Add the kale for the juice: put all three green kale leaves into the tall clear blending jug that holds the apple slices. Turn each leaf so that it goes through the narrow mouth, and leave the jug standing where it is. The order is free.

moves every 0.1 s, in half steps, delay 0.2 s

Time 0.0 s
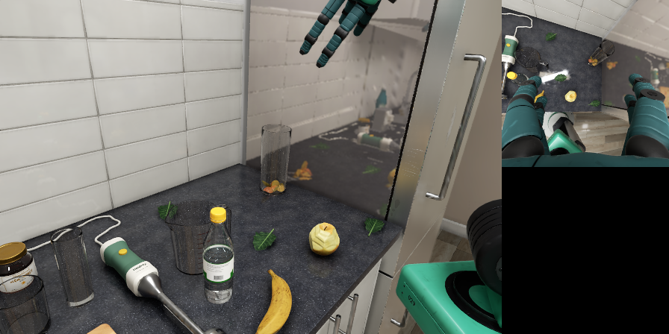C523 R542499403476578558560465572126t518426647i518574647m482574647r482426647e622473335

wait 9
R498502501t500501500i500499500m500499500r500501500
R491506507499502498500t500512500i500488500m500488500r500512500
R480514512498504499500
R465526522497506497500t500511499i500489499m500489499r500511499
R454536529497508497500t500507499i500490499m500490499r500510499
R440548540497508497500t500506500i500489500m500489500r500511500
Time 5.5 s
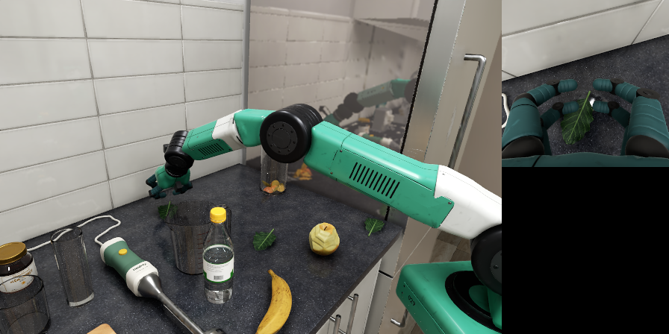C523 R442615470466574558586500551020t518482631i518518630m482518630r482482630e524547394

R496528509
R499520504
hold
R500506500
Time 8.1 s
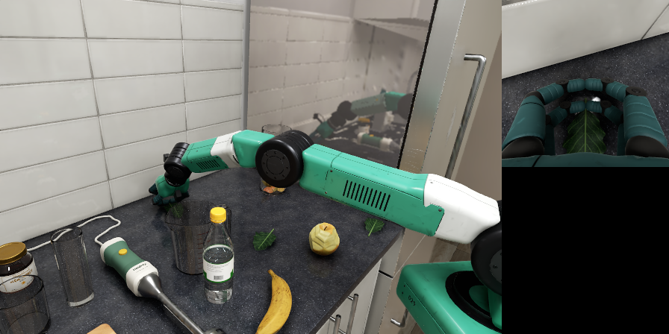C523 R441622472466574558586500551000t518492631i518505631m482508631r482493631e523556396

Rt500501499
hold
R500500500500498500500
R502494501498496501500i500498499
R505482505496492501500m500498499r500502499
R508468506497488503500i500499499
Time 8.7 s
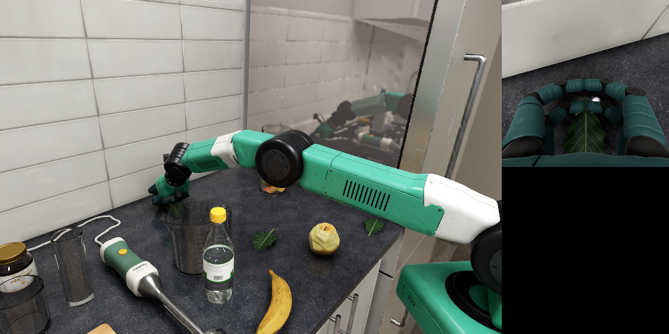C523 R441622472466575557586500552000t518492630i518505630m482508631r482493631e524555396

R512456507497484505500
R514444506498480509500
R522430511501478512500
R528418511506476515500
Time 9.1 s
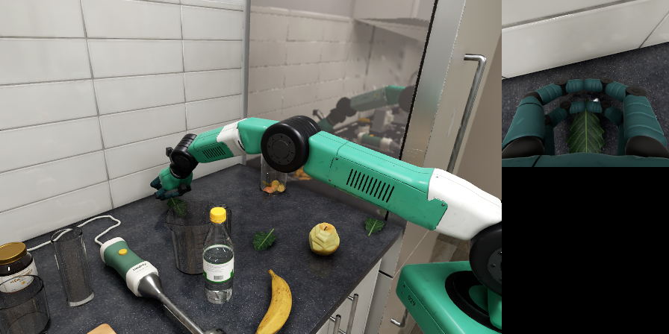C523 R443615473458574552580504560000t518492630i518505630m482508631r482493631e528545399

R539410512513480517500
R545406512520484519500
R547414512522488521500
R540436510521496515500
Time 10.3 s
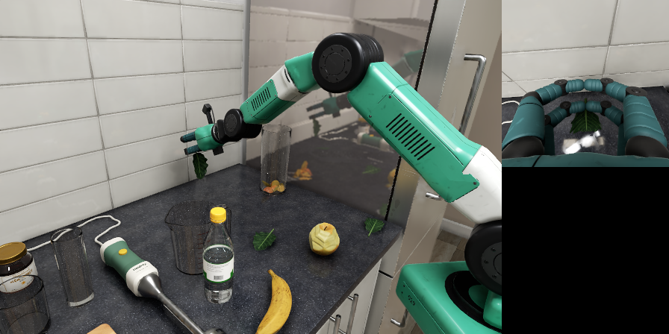C523 R466575480441542568576500565000t518492630i518505630m482508631r482493631e549506394

R579426523506538507500
R580426525505540503500
R578428526503540503500
R578428528501540502500
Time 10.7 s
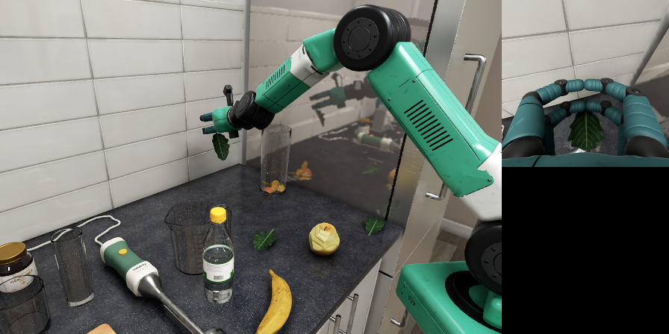C523 R484559485460536584590500543000t518492630i518505630m482508631r482493631e556497389

R579428530499542502500
R582430533498542501500
R583438535496542499500
R583446537494542500500
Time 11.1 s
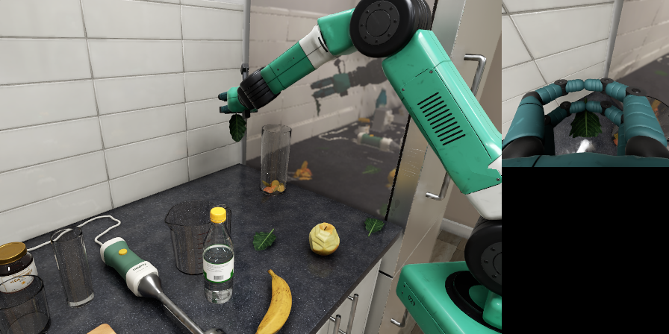C523 R498546490480536591598502521000t518492630i518505630m482508631r482493631e560493386

R581456537491542498500
R577466539489538499500
R572476536487534499500
R562486530487528499500
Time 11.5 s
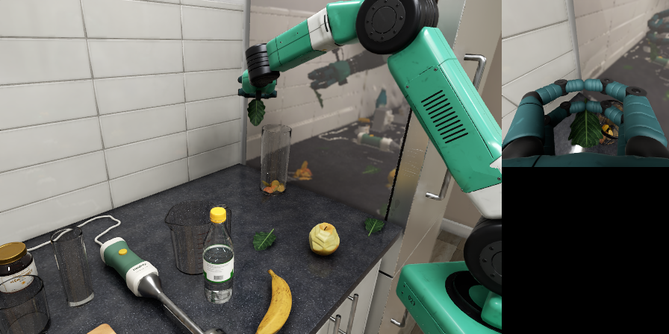C523 R514537497505541591600501494000t518492630i518505630m482508631r482493631e562493388

R551492525489522499500
R539496522490516501500
R532500518492514500500
R524500512
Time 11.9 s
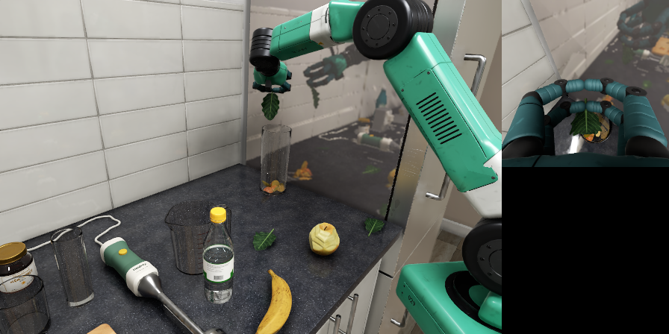C523 R525536502518548586598500479000t518492630i518505630m482508631r482493631e563495392

R517500508498506499500
hold
R503500503498502501500
hold
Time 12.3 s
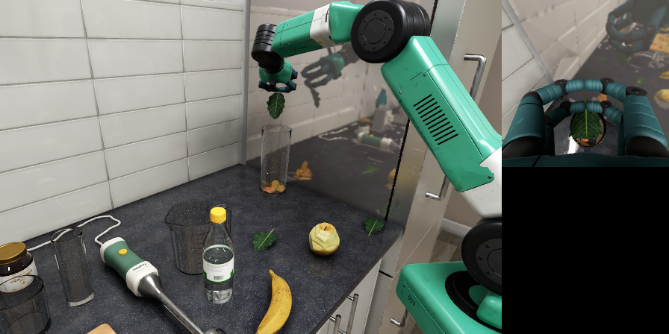C523 R529536504522550584597500474000t518492630i518505630m482508631r482493631e563496394

R500500500
hold
hold
hold
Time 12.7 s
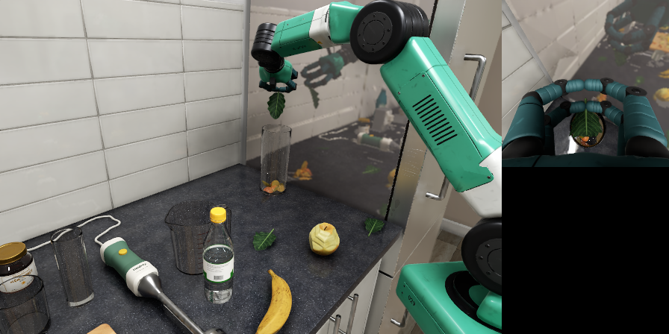C523 R529536504523550583597500474000t518492630i518505630m482508631r482493631e563496394

hold
hold
hold
R504510505
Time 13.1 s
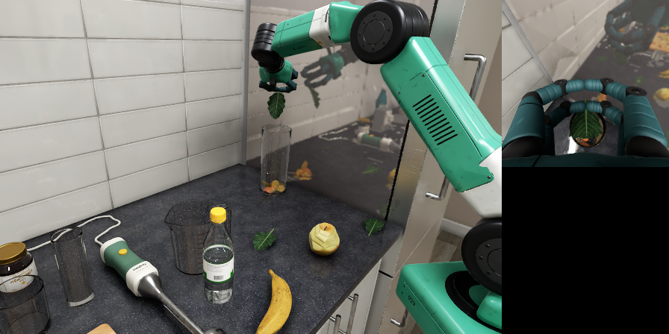C523 R529536504523550583597500474000t518492630i518505630m482508631r482493631e563496394

R507522509
R508540512
R505554511
R504570507
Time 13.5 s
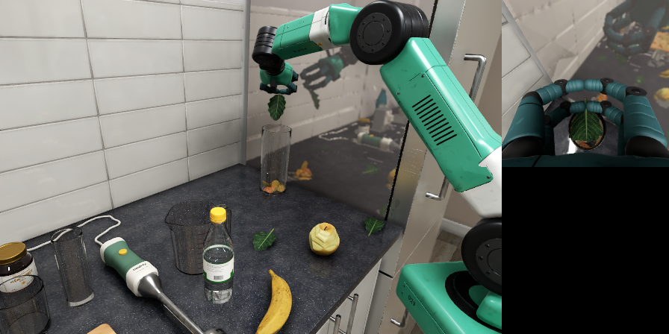C523 R530541506523550583597500474000t518492630i518505630m482508631r482493631e563497395

R502580506
R501576504
R501562502
R500540500
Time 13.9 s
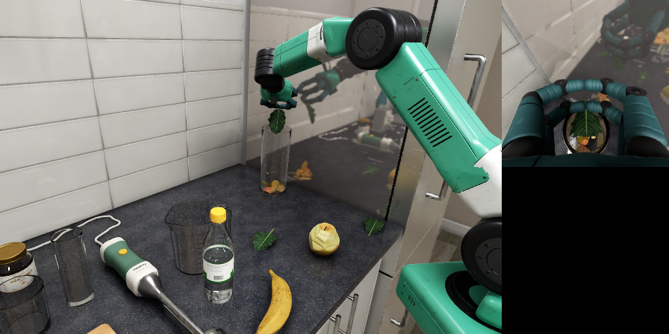C523 R530553507523550583597500474000t518492630i518505630m482508631r482493631e561500398

R500530500r500501499
R498516501t500498500i500502500m500501499r500498499
R500508500t500493501i500508501m500507500r500493500
Rt500490501i500512500m500510500r500490500
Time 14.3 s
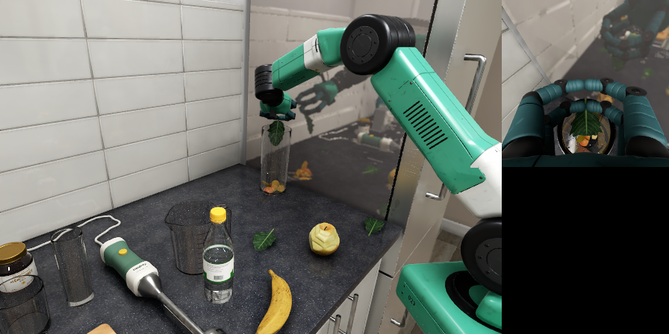C523 R530560507523550583597500474000t518491630i518506630m482508630r482492630e560502399

hold
R500500500t500496500i500507500m500506500
hold
Rr500499500
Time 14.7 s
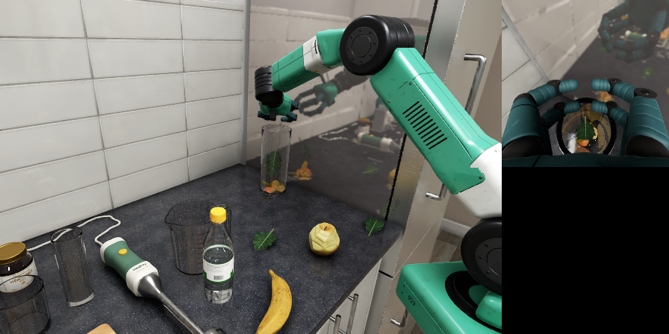C523 R530560507523550583597500474018t518482631i518517630m482517630r482483630e560502399

hold
hold
hold
hold
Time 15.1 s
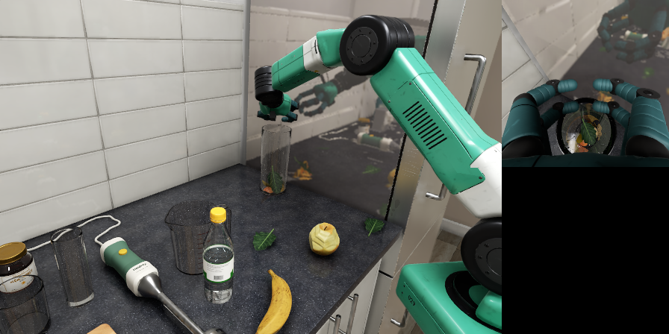C523 R530560507523550583597500474020t518482631i518518630m482518630r482482630e560502399

hold
R499494488
R495486474
R491476455499502502500
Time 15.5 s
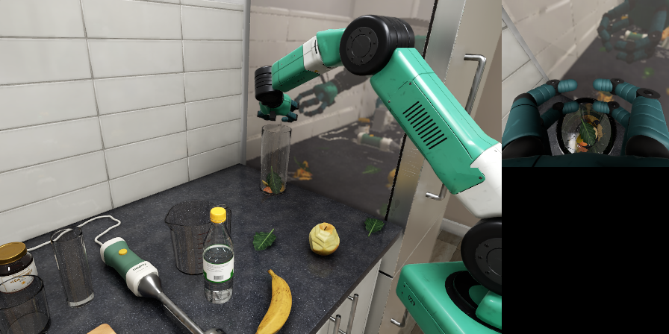C523 R530560507523550583597500474020t518482631i518518630m482518630r482482630e560502399

R488474437495502505500
R486482414494502508500
R482496397490502507500
R480522391488504508500
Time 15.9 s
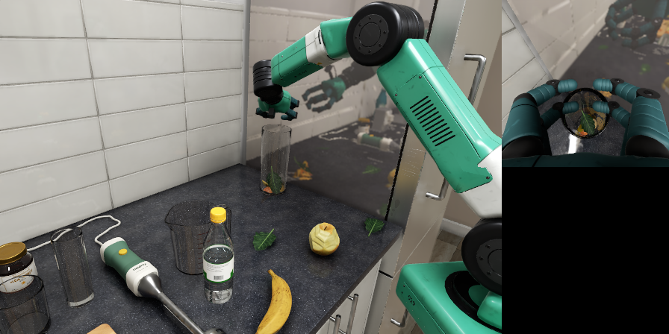C523 R528556495522553582596502473020t518482631i518518630m482518630r482482630e562495391

R479546396485504506500
R484566405483506505500
R485578411483504505500
R485584417483504505500
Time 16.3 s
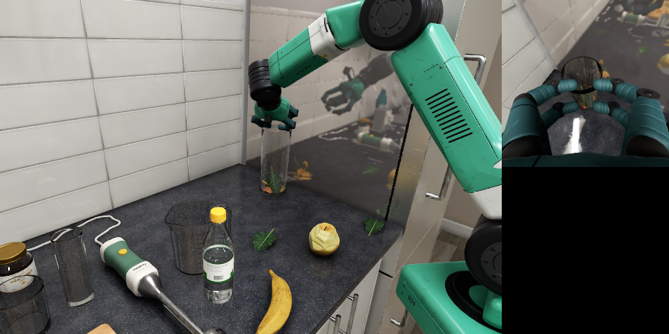C523 R525563475521560577596504471020t518482631i518518630m482518630r482482630e561490382

R487586418485504504500
R489588422485506504500
R489590422485504504500
R489592424485504504500
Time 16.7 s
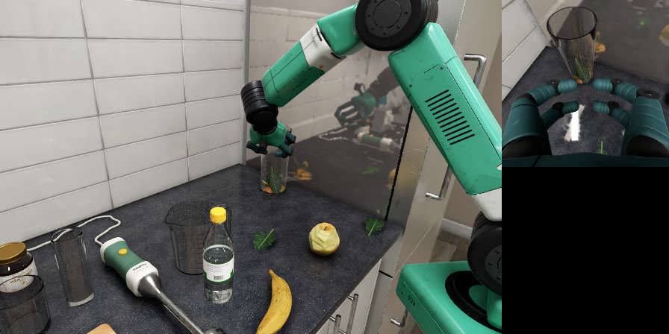C523 R522581458521569569594504467020t518482631i518518630m482518630r482482630e557491379

R493590423485504504500
R495592423484504502500
R495590424486504502500
R498582434486504502500
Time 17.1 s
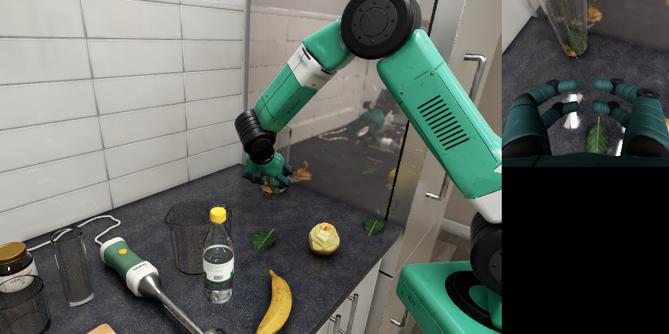C523 R520599443521576562594502465020t518482631i518518630m482518630r482482630e551494377

R501570444488504503500
R505554457490502501500
R503540466494502500500
R500524479
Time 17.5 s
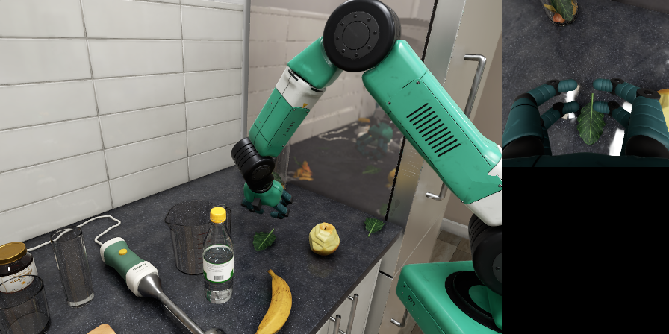C523 R521611433522580556593501463020t518482631i518518630m482518630r482482630e545499376

R501514489
R501506496498500501500
hold
hold
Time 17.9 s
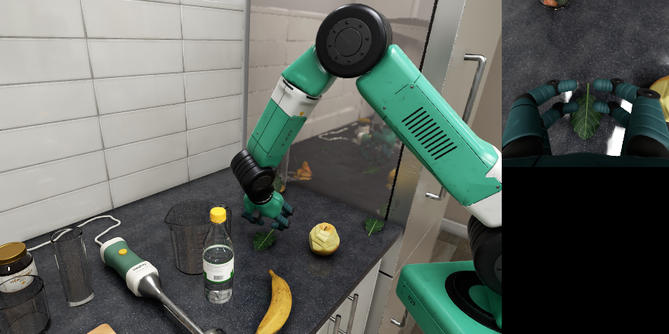C523 R521614430522581555593500462020t518482631i518518630m482518630r482482630e543500376

hold
R507504510
R515510523
R521522531
R521530531
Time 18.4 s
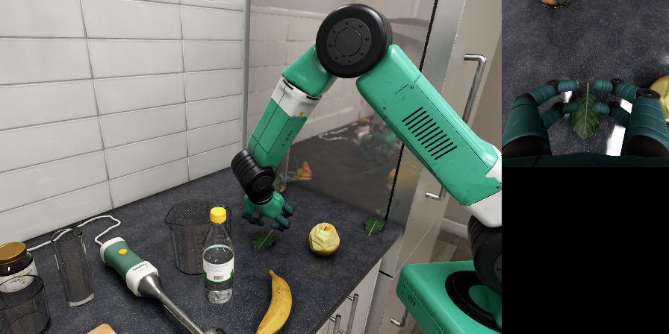C523 R521615431522581555593500462020t518482631i518518630m482518630r482482630e544501378

R515534523
R508530514
R504524505
R501516502
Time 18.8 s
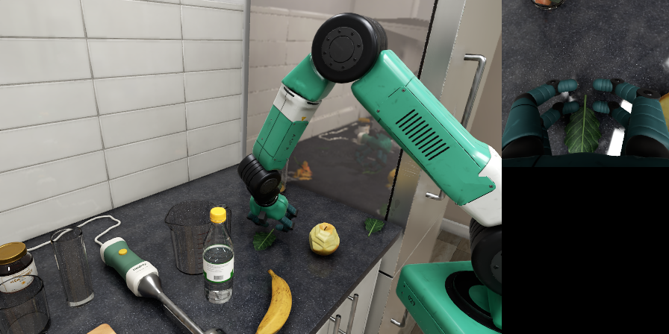C523 R525620436522581554593500462020t518482631i518518630m482518630r482482630e542504382

hold
R500504500
Rt500506500i500495500m500496501r500504501
hold
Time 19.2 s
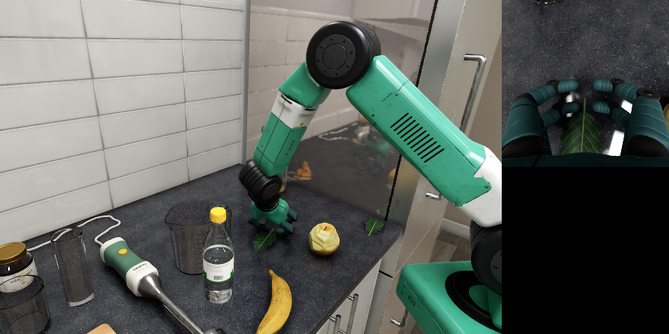C523 R525623437522581555593500462020t518482631i518518630m482518630r482482630e542505383

Ri500495500m500496501r500504501
Rt500503500i500495500m500495500r500505500
Rt500503500i500495500m500495500r500505500
Ri500495500m500495500r500505500
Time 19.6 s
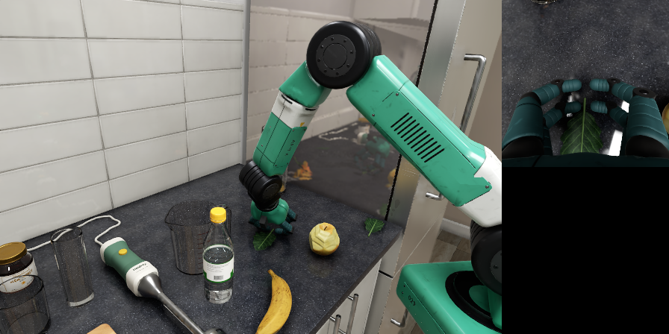C523 R525623437522581555593500462009t518488631i518513631m482514630r482486630e542505383

Rt500503500i500495500m500496501r500504501
Rt500504500i500495500m500496501r500504501
Rt500504500i500496500m500496501r500504501
Rt500504500i500497500m500495501r500505501
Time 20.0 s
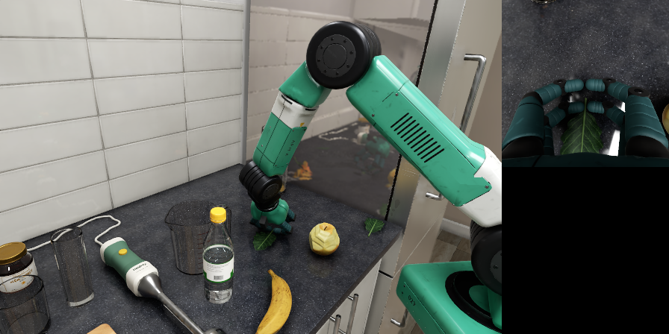C523 R525623437522581554593500462000t518492631i518507631m482509630r482491630e542505383

Rt500500498i500498498m500499499r500501499
Rt500501498i500496497m500498498r500502498
hold
hold
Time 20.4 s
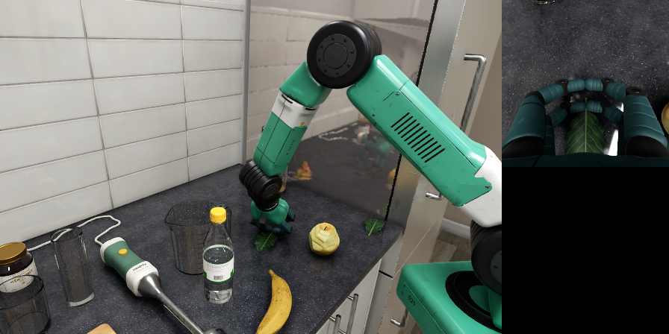C523 R525623437522581554593500462000t518493630i518506630m482508630r482493630e542505383

hold
R497496503
R493486506501498498500t500501499i500498499
R491472511505498496500
R489460511507500496500
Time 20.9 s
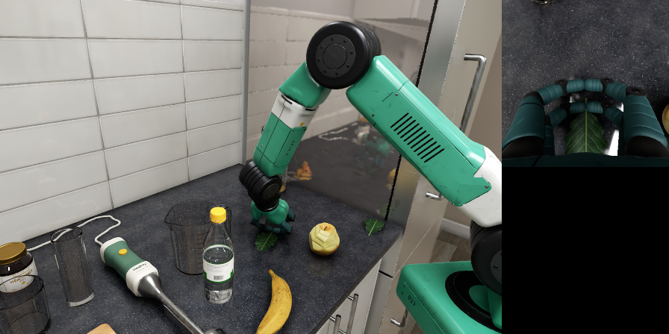C523 R525622437522581554593500462000t518493630i518505630m482508630r482493630e542505383

R488448516508500498500
R485436521510500497500
R489424526509500495500
R490414530511500495500
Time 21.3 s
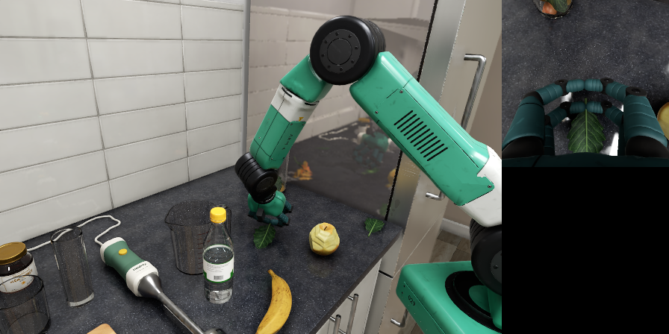C523 R523614440523578558593500463000t518492630i518506630m482508630r482493630e544502381

R494404537511500495500
R497400542511502495500m500499500r500501500
R499398550511502495500
R503398553511500495500
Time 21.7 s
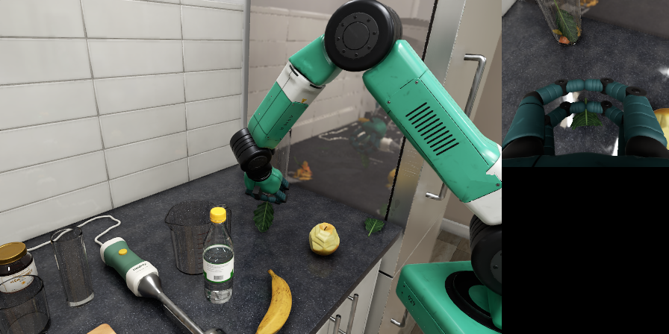C523 R521597446526573563593500463000t518492630i518506630m482508630r482493630e550496378

R506398557512500497500
R506400557512500497500m500498499
R507404560509500495500
R505406563509500495500
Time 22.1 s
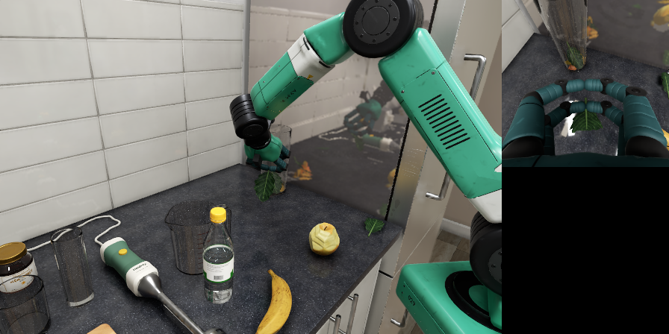C523 R522578456528568568593500462000t518492630i518506630m482508630r482493630e556492378

R508408566511500495500r500502499
R508410566512500497500
R511412568512500497500
R512414571512498497500
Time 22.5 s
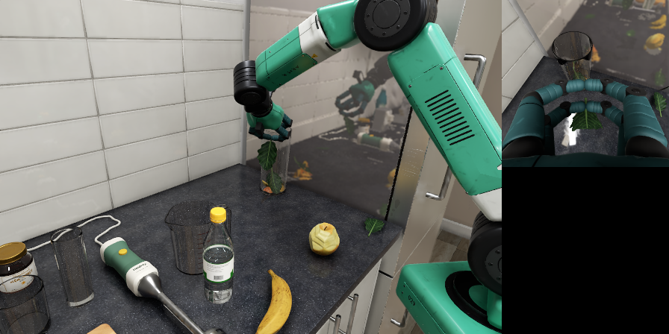C523 R523557470530562572593499462000t518492630i518506630m482508630r482493630e559491380

R513420577513498496500
R513426582512498497500
R515440583512500497500
R516458579509500495500
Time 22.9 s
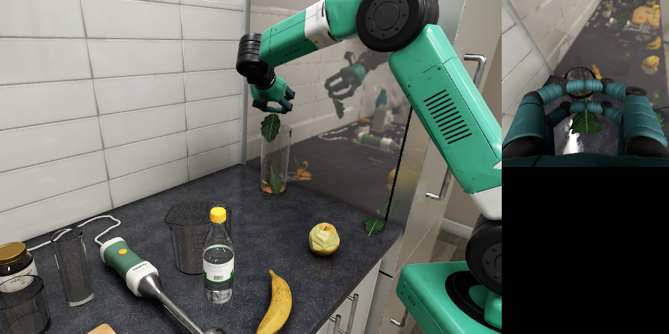C523 R525543483531557576593500463000t518492630i518506630m482508630r482493630e560492385

R513474569509500495500
R513486561
R509494547506500498500
R508498537
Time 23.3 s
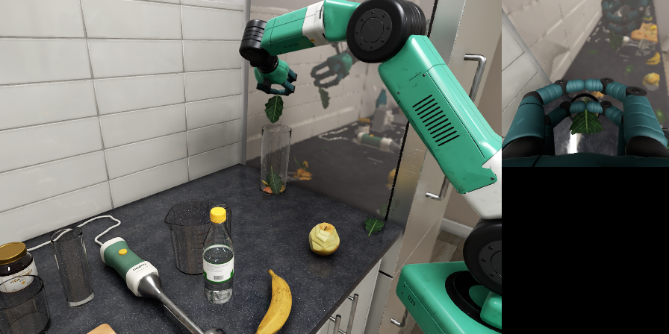C523 R528535498532552579593500463000t518492630i518506630m482508630r482493630e559498393

R505500524
R504500515502500499500
hold
hold
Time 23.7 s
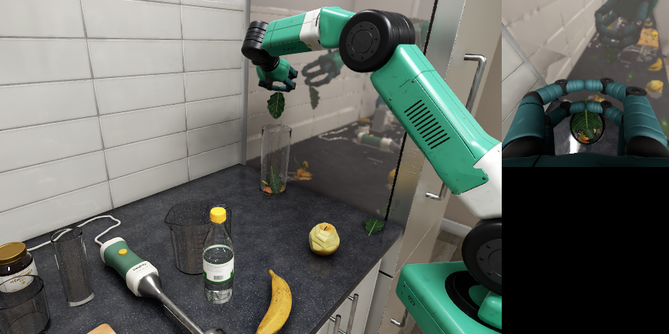C523 R530535504533550580593500462000t518492630i518506630m482508630r482493630e559501396

hold
hold
hold
hold
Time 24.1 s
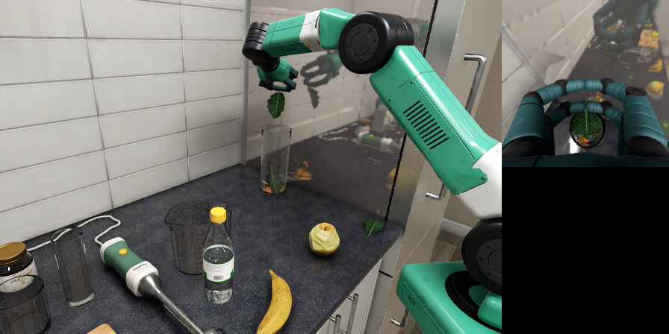C523 R530535504533550580593500462000t518492630i518506630m482508630r482493630e559501397

R503510503
R505524509
R507542510
R505556509
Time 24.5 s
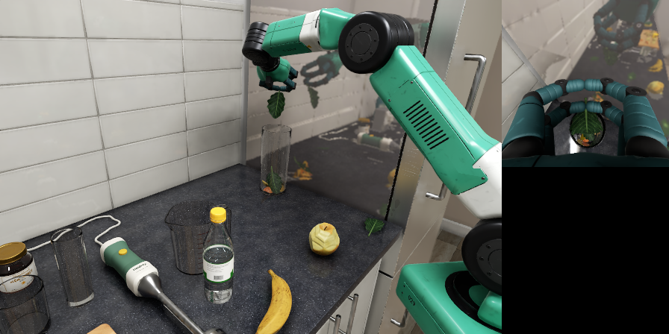C523 R530536504533550580593500462000t518492630i518506630m482508630r482493630e559501397

R505570505
R504582505
R503578503
R501564502
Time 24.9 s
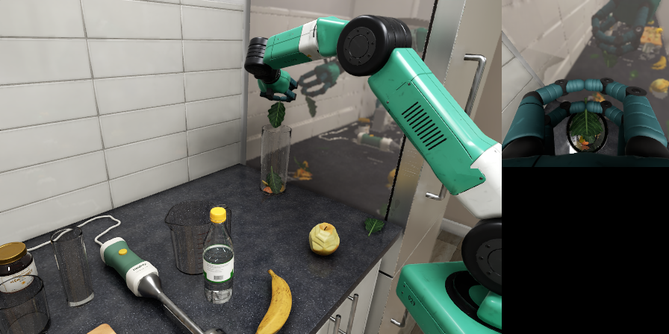C523 R531547506533550580593500462000t518492630i518506630m482508630r482493630e558503399

R500544500
R502530499m500499499
R500518500t500498500i500502500m500501500r500499500
Rt500493500i500508500m500506500r500493500
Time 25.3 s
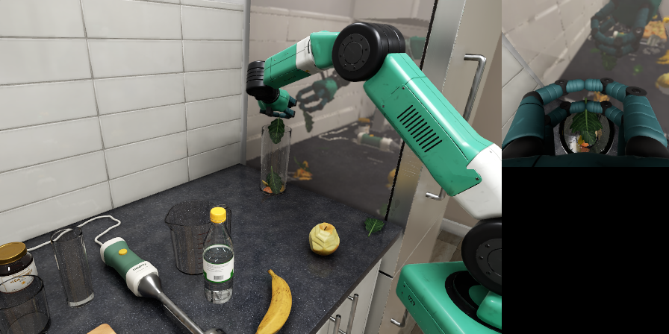C523 R531558506533550580593500462000t518492630i518506630m482508630r482493630e557505400

R500502500t500490500i500512500m500510500r500490500
Rr500490500
hold
hold
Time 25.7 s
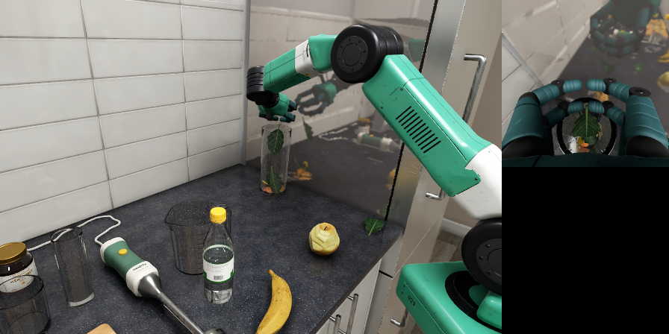C523 R531560506533550580593500462012t518485630i518513630m482514630r482486630e557506401

hold
hold
hold
hold
